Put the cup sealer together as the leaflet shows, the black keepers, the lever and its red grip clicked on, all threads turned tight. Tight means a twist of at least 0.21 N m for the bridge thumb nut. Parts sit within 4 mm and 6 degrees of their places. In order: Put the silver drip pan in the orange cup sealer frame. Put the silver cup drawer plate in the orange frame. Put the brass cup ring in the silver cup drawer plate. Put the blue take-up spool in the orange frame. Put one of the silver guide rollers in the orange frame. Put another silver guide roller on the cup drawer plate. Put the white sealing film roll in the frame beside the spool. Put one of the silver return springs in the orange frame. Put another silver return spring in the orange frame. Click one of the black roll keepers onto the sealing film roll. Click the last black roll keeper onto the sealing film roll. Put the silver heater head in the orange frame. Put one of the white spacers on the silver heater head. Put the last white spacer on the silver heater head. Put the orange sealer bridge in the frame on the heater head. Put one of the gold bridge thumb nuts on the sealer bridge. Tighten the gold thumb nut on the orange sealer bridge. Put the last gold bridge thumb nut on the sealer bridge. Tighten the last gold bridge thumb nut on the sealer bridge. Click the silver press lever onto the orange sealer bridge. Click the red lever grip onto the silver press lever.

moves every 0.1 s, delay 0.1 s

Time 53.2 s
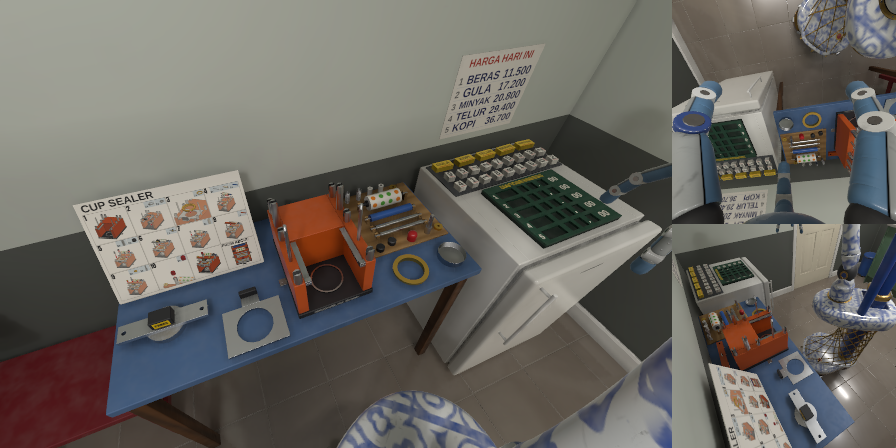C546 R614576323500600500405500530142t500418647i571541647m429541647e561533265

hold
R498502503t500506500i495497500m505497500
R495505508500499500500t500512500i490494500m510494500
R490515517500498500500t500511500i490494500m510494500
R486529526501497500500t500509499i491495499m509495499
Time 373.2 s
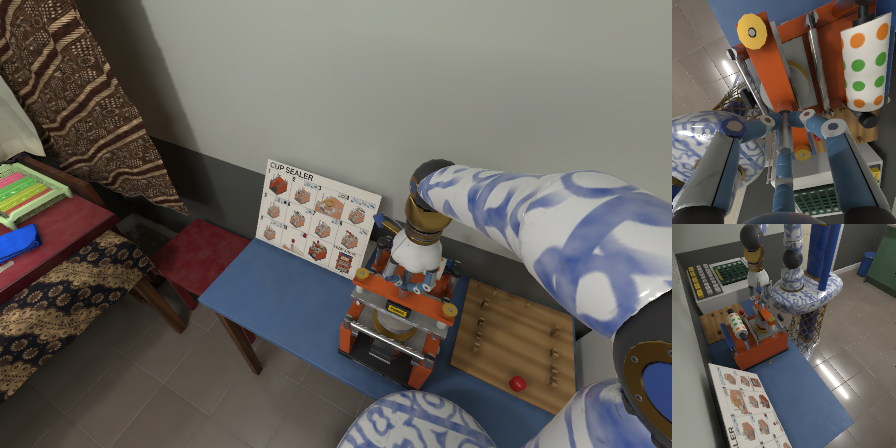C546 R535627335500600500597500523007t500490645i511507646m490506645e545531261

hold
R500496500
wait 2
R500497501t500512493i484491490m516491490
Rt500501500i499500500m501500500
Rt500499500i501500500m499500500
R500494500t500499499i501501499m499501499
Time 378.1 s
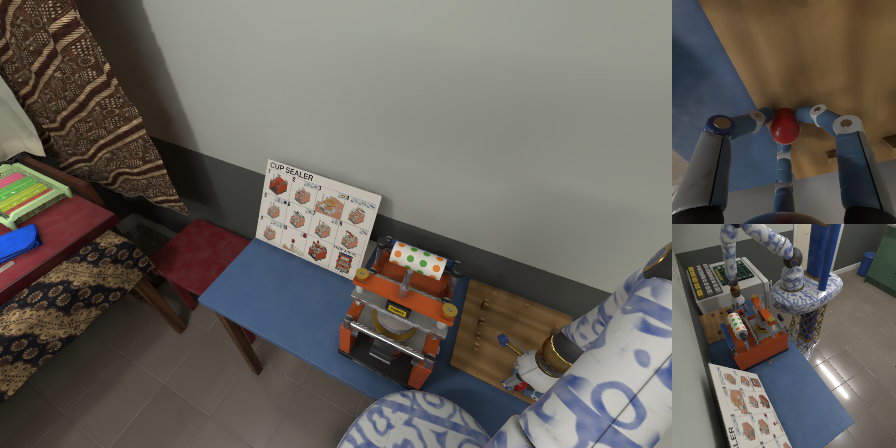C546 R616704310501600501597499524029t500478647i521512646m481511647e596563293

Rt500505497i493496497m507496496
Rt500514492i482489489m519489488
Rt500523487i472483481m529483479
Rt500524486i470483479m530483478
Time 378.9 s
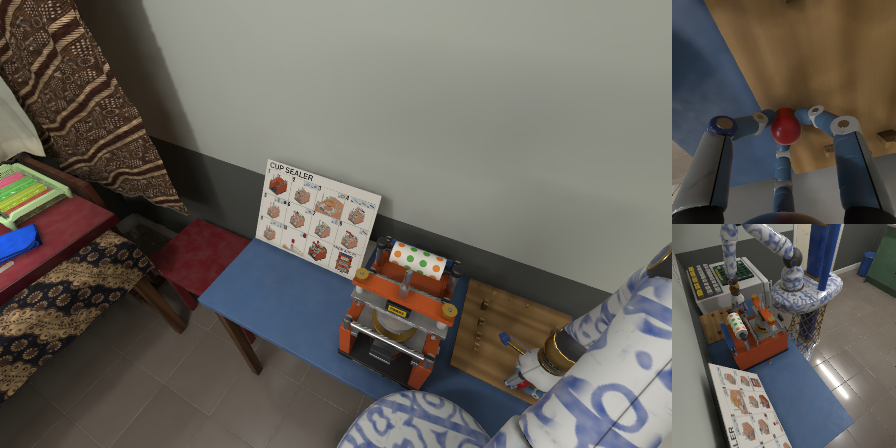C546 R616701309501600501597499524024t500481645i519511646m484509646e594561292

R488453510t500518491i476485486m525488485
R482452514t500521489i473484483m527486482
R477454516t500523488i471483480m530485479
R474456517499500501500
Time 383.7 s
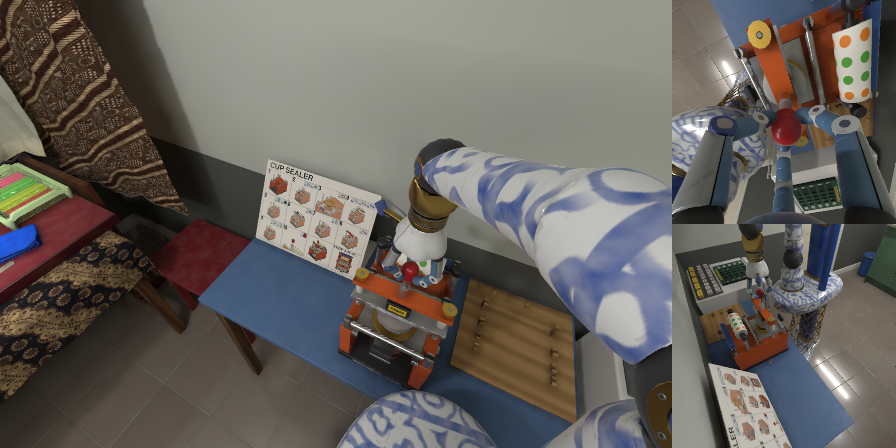C546 R535618335501600501597499523023t500482645i519511645m484509645e544531258

R500496500
R500496500
hold
R500496500
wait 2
Rt500512494i484491492m516491491
R500497501t500501500i499500500m501500500
Rt500499500i501500500m499500500
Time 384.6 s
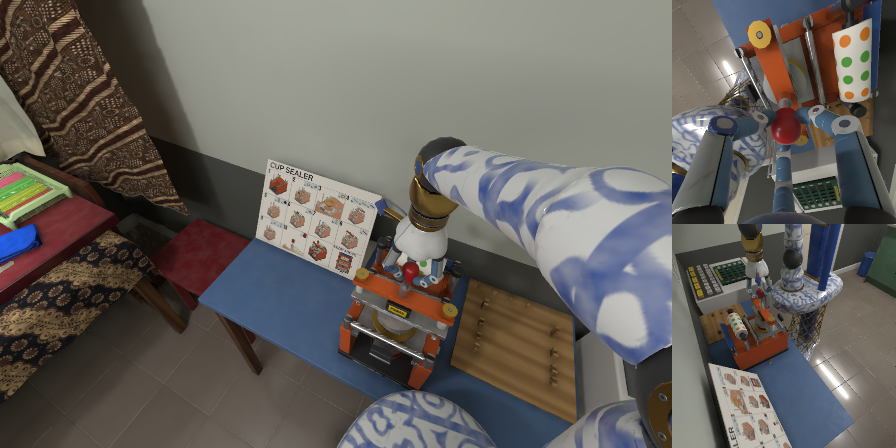C546 R535618335501600501597499523024t500481646i520512646m484509646e544531257

R500494500t500499500i501501500m499500500
R500482500t500499499i501501499m499500499
R501471500t500498499i502501499m499501499
R504471499t500492500i506503500m494504499
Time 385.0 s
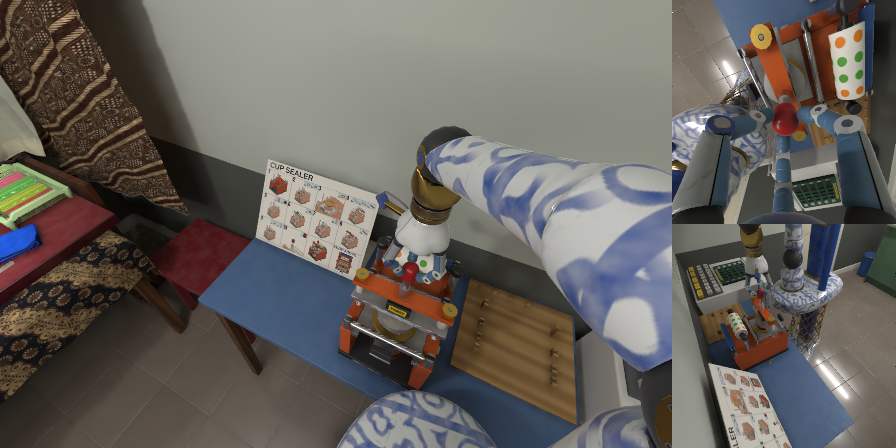C546 R535613335501600501597499523030t500479646i522513646m480510646e544531256

R510477499i505503501m493505500
R523481499i503501501
R535483498
R541484497t500499500
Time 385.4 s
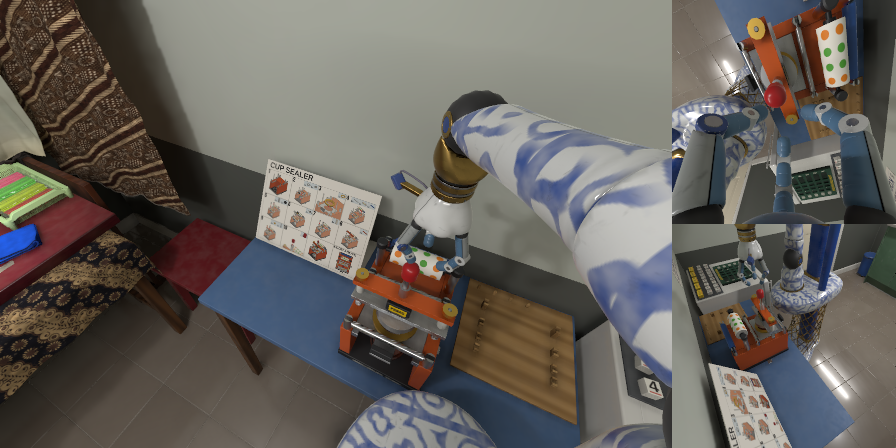C546 R541603335500600501597499523043t500471646i526515646m475514646e545530254

R541484497
R533487498
R523492499
R512496500
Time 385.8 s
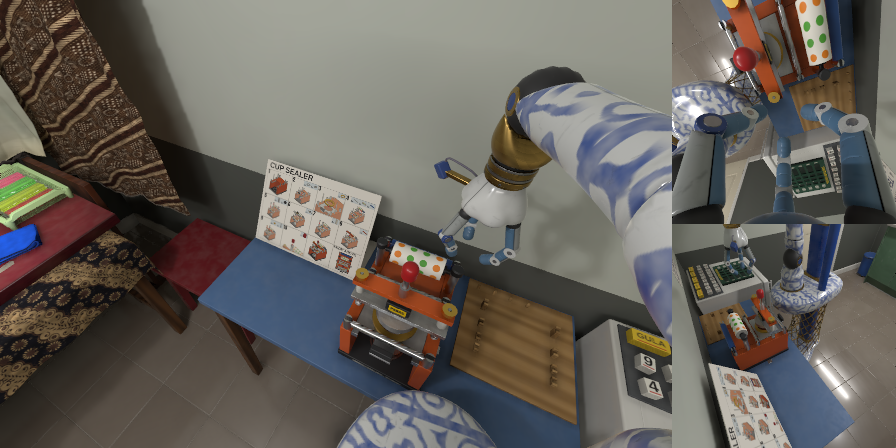C546 R558596334500600501597500523045t500470646i527515646m474515646e545530253

hold
hold
hold
hold
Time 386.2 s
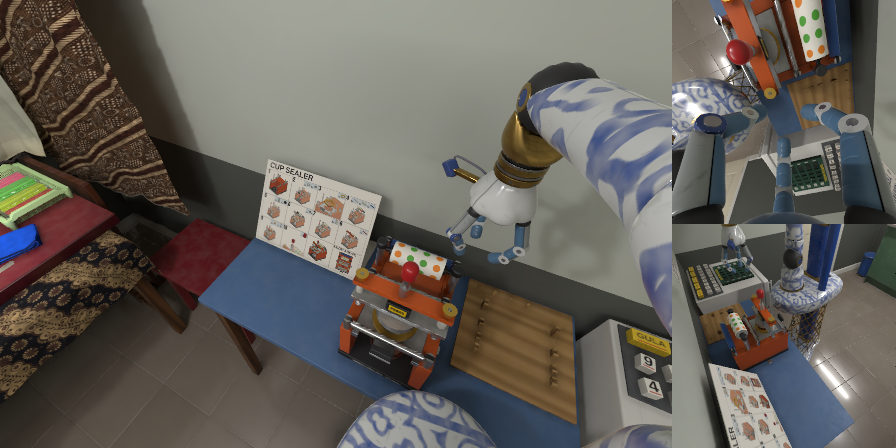C546 R560596334501600501597499523045t500470646i527515646m474515646e546530253

hold
hold
hold
hold
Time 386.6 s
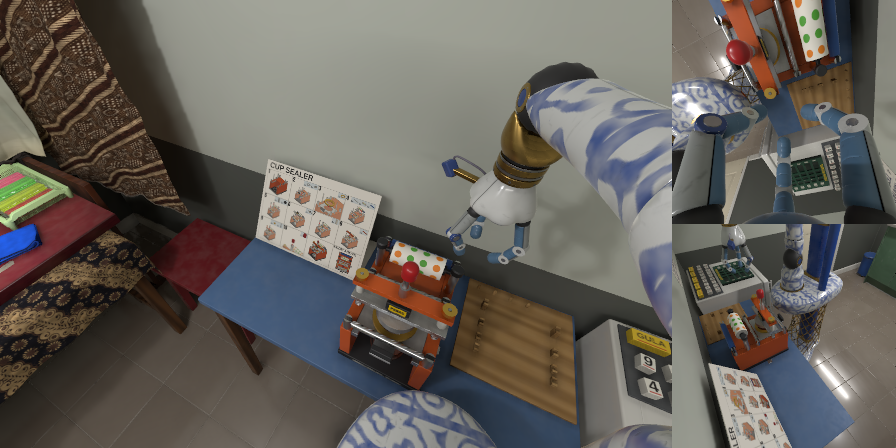C546 R560596334501600501597499523045t500470646i527515646m474515646e546530253

hold
hold
hold
hold
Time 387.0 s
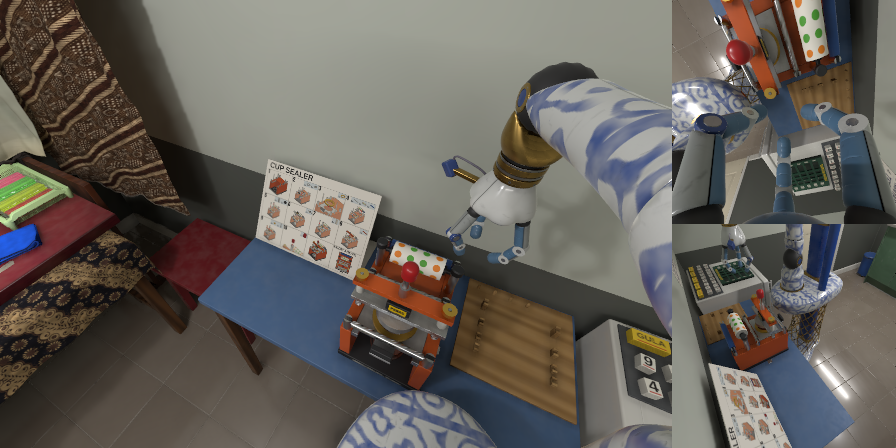C546 R560596334501600501597499523045t500470646i527515646m474515646e546530253

done
